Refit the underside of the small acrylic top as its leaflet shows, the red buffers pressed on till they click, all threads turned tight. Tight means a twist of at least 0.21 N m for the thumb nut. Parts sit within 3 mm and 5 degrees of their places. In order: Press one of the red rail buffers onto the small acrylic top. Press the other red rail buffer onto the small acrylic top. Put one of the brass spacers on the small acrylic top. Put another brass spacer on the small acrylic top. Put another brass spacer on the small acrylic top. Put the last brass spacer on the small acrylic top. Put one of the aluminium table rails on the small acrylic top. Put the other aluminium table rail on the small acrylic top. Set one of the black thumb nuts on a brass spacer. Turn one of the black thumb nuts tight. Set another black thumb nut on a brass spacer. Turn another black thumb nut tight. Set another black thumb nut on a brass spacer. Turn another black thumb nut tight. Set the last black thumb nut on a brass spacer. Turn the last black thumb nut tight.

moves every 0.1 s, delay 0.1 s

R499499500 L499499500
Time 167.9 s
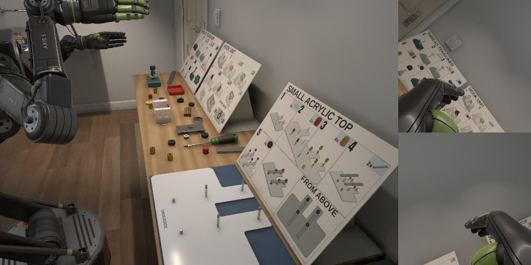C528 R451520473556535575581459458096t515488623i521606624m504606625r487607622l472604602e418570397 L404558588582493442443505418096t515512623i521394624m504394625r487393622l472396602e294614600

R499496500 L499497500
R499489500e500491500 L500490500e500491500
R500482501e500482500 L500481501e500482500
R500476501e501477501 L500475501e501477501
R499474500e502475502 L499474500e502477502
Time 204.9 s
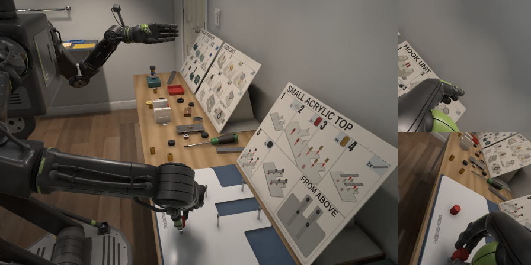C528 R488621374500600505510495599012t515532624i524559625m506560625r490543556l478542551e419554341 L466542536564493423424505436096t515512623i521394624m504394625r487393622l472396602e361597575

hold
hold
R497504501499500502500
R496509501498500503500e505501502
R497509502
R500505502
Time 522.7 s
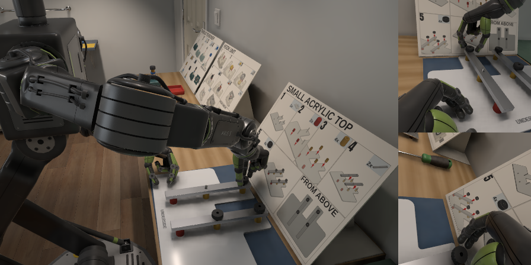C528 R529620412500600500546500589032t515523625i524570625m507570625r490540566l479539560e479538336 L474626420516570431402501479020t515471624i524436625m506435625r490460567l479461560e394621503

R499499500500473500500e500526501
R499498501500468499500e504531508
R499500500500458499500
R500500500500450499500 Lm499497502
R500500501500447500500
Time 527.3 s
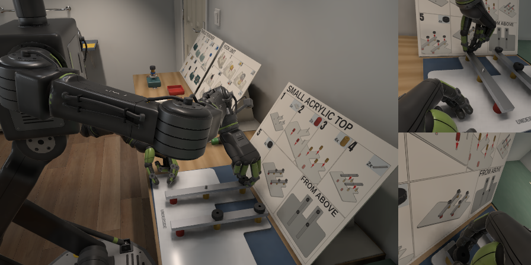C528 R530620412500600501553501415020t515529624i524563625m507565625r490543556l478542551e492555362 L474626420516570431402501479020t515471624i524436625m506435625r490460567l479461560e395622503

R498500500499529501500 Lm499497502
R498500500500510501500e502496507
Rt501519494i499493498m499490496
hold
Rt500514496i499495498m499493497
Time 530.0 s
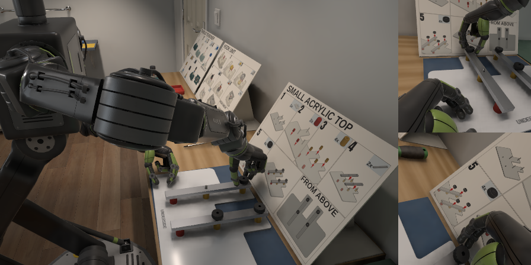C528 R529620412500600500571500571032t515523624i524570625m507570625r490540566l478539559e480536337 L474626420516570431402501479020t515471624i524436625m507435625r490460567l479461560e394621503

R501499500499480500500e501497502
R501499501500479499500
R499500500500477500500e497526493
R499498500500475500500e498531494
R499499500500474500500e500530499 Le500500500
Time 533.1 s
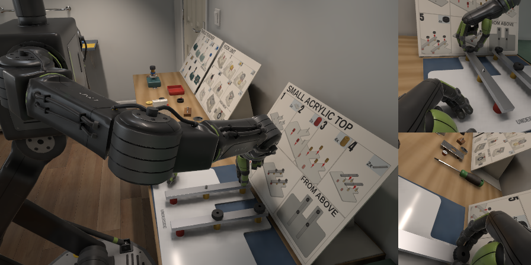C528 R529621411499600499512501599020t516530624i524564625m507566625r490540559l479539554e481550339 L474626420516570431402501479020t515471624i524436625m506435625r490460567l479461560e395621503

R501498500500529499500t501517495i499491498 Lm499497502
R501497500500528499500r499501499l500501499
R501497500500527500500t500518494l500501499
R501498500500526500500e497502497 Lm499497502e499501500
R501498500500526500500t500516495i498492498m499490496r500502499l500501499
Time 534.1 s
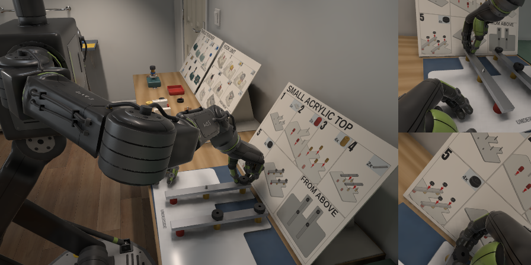C528 R529621412500600500596500528020t516529624i524564625m506565625r490543556l478542551e479548336 L474626420516570431402501479020t515471624i524436625m506436626r490460567l479461560e394621503

R500499500500553501500t499510498i499496499m500494498
R500499500499554501500t499511497e523510541 Lm499497501
R500499500499553501500t500514495i499495498m500493497
R499499499499553501500t499511497i499497499m500495498e516511541
R498500499499554502500t500512497m500494498e514506542
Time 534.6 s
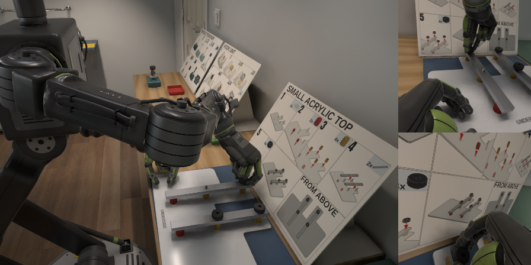C528 R530620412500600501575500434021t515528624i524563625m506565625r490543556l478542551e490554355 L474626420516570431402501479020t515471624i524436625m506436625r490460567l479461560e395622503

R498500500499553502500t500513497i499496499e513493541
R498499500499539501500t501517495i499493498m500491497e509487529
R497499500500517500500t501519494i499492498m499490496
R497499500500504500500
hold
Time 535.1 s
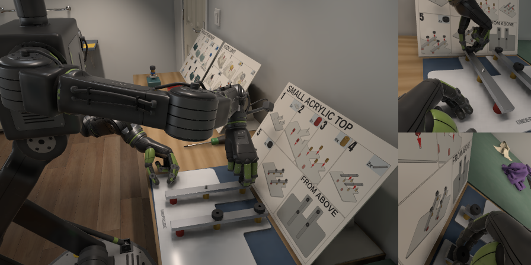C528 R530620412500600500519500402020t516529624i524563625m506565625r490543556l478542551e495552371 L474626420516570431402501479019t515471624i524436625m506436625r490460567l479461560e395622503

Rt500517495i498493498
Rt500508498i499497499m500496498
Rt500499500i500501500m501500500
Rt500498500i500502500m500503500
Rt500496500i500504500m500504500
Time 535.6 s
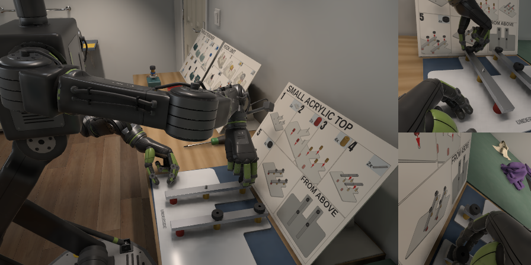C528 R530620412500600499518499402023t517528624i524565625m506566625r490543556l478542551e495552372 L474626420516570431402501479020t515471624i524436625m506436625r490460567l479461560e394622503

Rt499496500i500504500m499504500 Lm500497502
hold
Ri500502500m500501500r500499502l500499501
Rr500498504l500498504 Lm499497502
R500499500500485500500m501500500r500499503l501497504
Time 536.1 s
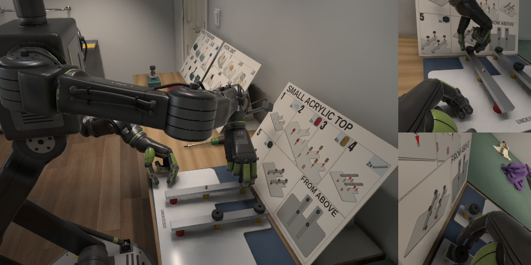C528 R530620412500600500519500402031t516524624i524569625m505570625r490542557l478542551e495553372 L474626420516570431402501479020t515471624i524436625m507435625r490460567l479461560e395622503

R500498500500464499500t499500500r500499506l501498505 Lm499497502
R499498500500451499500l501500503e493484468
R499498500500447499500r500499505l500500503
R499498500500446499500l500500503 Lm499497502
R499498500500447499500r500500502l500500502e482489459
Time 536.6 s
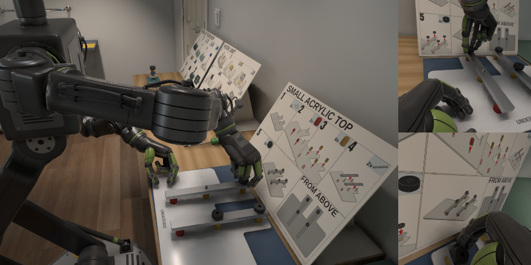C528 R530620412500600499581500442032t515523624i524570625m506570625r490540564l478539557e493547359 L474626420516570431402501479020t515471624i524436625m507436625r490460567l479461560e395622503

R499498500500447499500
R499498500500447499500r500500501l501500501e477491460
R499499499500449499500 Lm499497502
R500498500501454500500e484486480
R500499500501459500500
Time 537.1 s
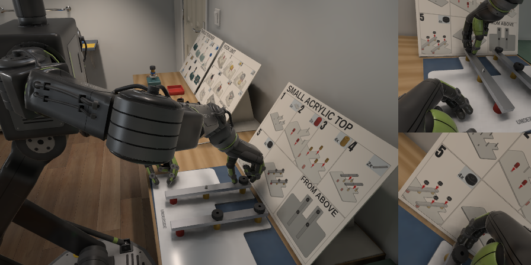C528 R529621411500600499593501536032t515523624i524570625m506570625r490540566l479539560e482542339 L474626420516570431402501479020t515471624i524436625m506436625r490460567l479461560e395622503

R501498501501468499500e497483498
R501499500501476500500
R501498501500479500500
R501499500500480499500e501496502 Lm499497501
R500499500500480499500e498509496
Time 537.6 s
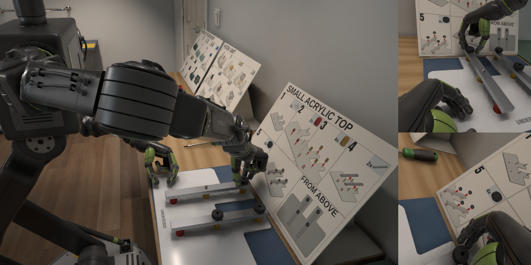C528 R529620412500600500562500579032t515523624i524570625m506570625r490540566l479539560e480533338 L474626420516570431402501479020t515471624i524436625m506436626r490460567l479461560e394621503

R500499500500478500500e497523493
R500499500500475500500
R499499500500474500500e499528499 Le499500501
R499499501500473500500e502528503
R499499500500465499500 Le501502500
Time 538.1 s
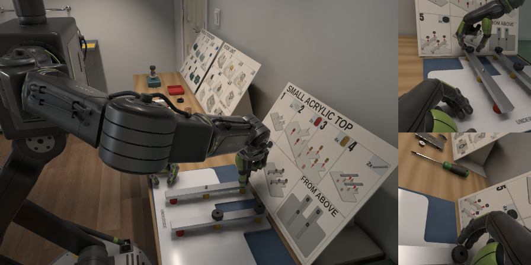C528 R529620411500600500522500598032t515523624i524570625m506570625r490540566l479539560e480544336 L474626420516570431402501479020t515471624i524436625m506435625r490460567l479461560e394621503

R499499500500455499500e516520524
R501499501500450499500
R499503501499448500500
R499500502499446499500
R499500501499446499500e521501553
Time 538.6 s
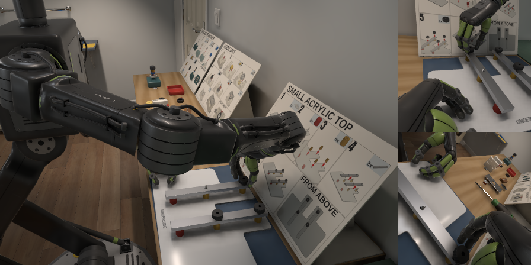C528 R530620411500600501439499579032t515523624i524570625m506570625r490540566l479539560e488554350 L474626420516570431402501479020t515471624i524436625m506436625r490460567l479461560e395622503

R499500501499463500500
R500499500499484500500
hold
R500499500499500499500
R500499501 Lm500497502
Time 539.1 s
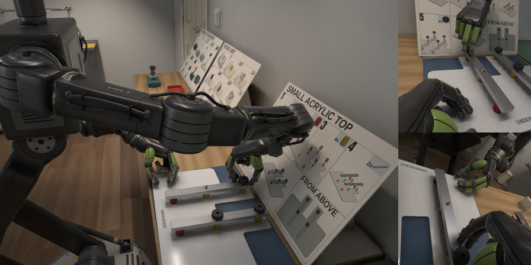C528 R530620411499600501411499545032t515523624i524570625m506570625r490540566l479539560e494555366 L474626420516570431402501479020t515471624i524436625m506435625r490460567l479461560e395621503

hold
hold
Rt500505500i499495500m500495500 Lm499497502
hold
Rt500505500i500495500m500495500
Rt500502500i500499500m500499500
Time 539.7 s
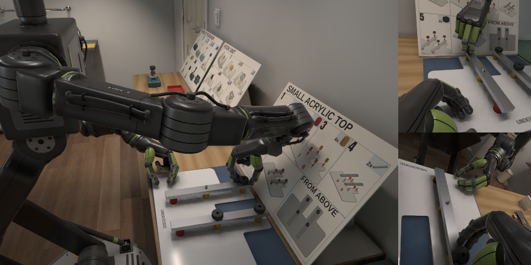C528 R530620411500600500411500545025t515527624i524566626m506567625r490540566l479539560e494555366 L474626420516570431402501479020t515471624i524436625m507436625r490460567l479461560e395621503

Rt501515496i499493498m500493497r500500498l500500498
Rt503528489i498487495m499487494r500500497
R499499500500507500500t503529488i498486495m499486494l501500497
R499498500500527500500t502524491i498488496m499487495r500500497l501500497
R499497501500545500500t501518495i499491498m500490497r500500497e485495456
R499497500500553500500m500489496r500500497l500500498
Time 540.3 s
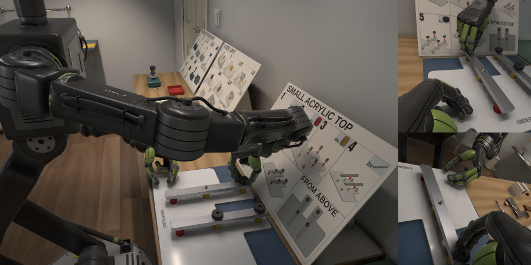C528 R530621411500600500426500568019t516530624i524564625m506565625r490540562l479539556e492555361 L474626420516570431402501479020t515471624i524436625m506436625r490460567l479461560e395621503

R499497500500554500500t501519494i499490497r500500497l500500498
R500497500501554500500l500500498 Lm499497502
R500497500501551500500t502517494m500490496r500501497l500501498e479481467
R500497501501541500500t502514495i498492497l500501498
R500497501500532500500t502513496i498492498
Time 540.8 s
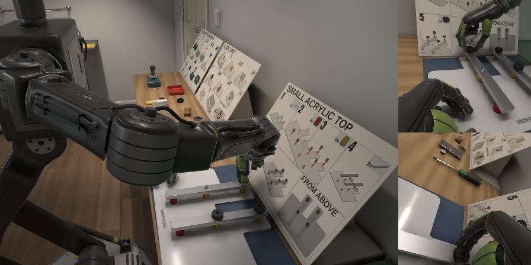C528 R529621411500600500514500599020t514530624i525564625m506566625r490540558l479540553e481549338 L474626420516570431402501479020t515471624i524436625m506435625r490460567l479461560e395622503

R501497500500529500500t503514496r499501498l500501499
R501497500500523499500t504516495i498492498l500501499
R500497500500512499500
Rr500502499l500501499
R501497500500501500500t503515495
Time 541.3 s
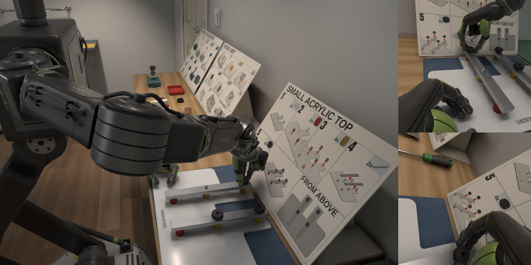C528 R529621412500600500550500587020t514530624i524564625m506566625r490542556l478541551e478543334 L474626420516570431402501479020t515471624i524436625m506436625r490460567l479461560e395622503

hold
Rt502509498i499495499m500494498
Rt500502500i500499500m500499500r500499500
Rt500498500i500502500m500502500
Rt500497500i500504500m500504500
R500498500t500496500i500505500m500505500
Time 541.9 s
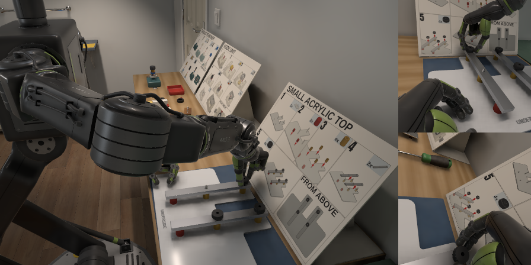C528 R529620412500600500550500586024t514528624i524566626m506568626r490542556l478542551e478543334 L474626420516570431402501479020t515471624i524436625m506436625r490460567l479461560e395622503

Rm500503500
Rt500497500i500503500r500499502l500499502
Rt501498500r500499504l500499503
R499499501500496500500m500499500l501498506
R500499500499485500500i499500500r500499506l500499504
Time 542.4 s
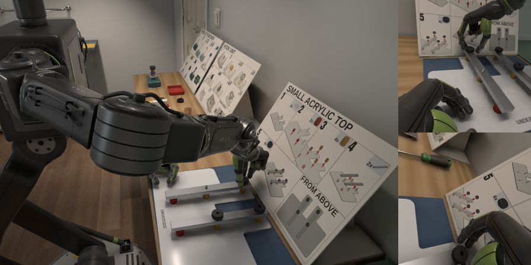C528 R529620411500600500550500587032t514524624i524570626m506571626r490541559l478541553e478543334 L474626420516570431402501479020t515471624i524436625m506436625r490460567l479461560e395622503

R501500500499476499500e502519504 Lm499497501
R500499500500473500500r500499504l500500502e502525505 Le498497501
R500500499500466500500e507525512
R499500500500456499500r500500502
R499499502501450499500r500500502l501500501
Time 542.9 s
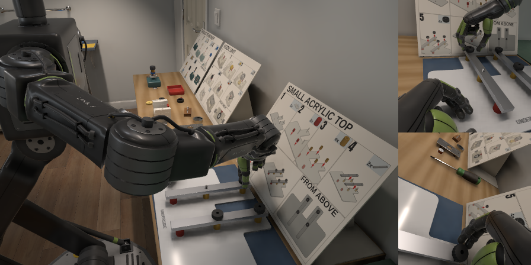C528 R530620411500600499500501600032t515523624i523570626m506570626r490540564l478540558e480552337 L474626420516570431402501479020t515471624i524436625m506435625r490460567l479461560e395622503

R499500502500448500500l501500501
R500500502499448499500e525503548 Lm499498502
R500500501499449499500l500499501
R500499501499462499500
R499499500499483500500
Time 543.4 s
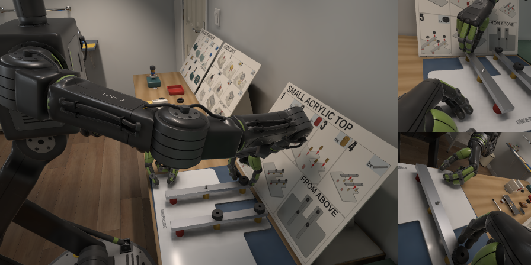C528 R530620412500600501419499558032t515523624i523570626m506570626r490540566l479539559e491557359 L474626420516570431402501479020t515471624i524436625m506436625r490460567l479461560e395621503

hold
hold
R500499500499500499500t500501500i500497500m500498500
Rt500505500i500494500m500494500
R499499501i500494500
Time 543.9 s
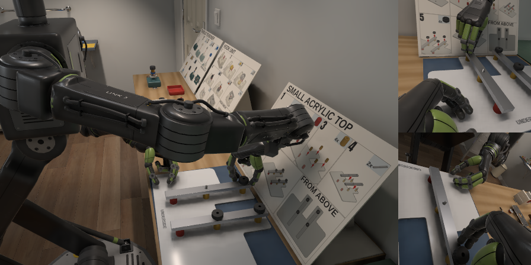C528 R530620411500600501414500552030t515524624i523569626m506569626r490540566l478539559e493557364 L474626420516570431402501479020t515471624i524436625m506436625r490460567l479461560e395621503

Rt500504500i500493499m500494499
Rt500504500m500500499 Lm500497502
Rt501510498i499494499m500494498r500500499
Rt503525491i498488496m499487495r500500497l501501498
Rt503528489i498486495m499484494
Rt503526490m499486494r500500497l501501497
